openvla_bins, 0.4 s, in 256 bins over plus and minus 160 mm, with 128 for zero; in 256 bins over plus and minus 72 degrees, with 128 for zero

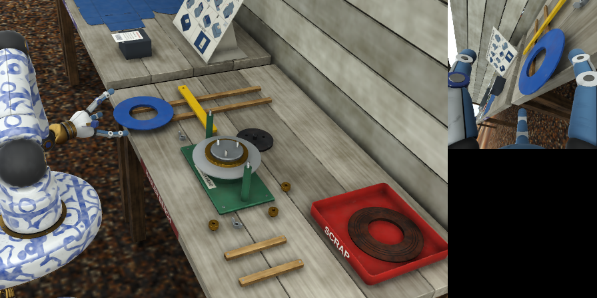R -374 -117 1743, 69 -36 62, -9 81 58, 142, tips 0 -82 147, 71 41 147, -71 41 146. Base. Camera 1063, 6 -79 -61

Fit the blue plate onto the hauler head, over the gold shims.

154 125 161 133 131 125 255 128 128 128 128 128 128 128 128 128 128 128 128
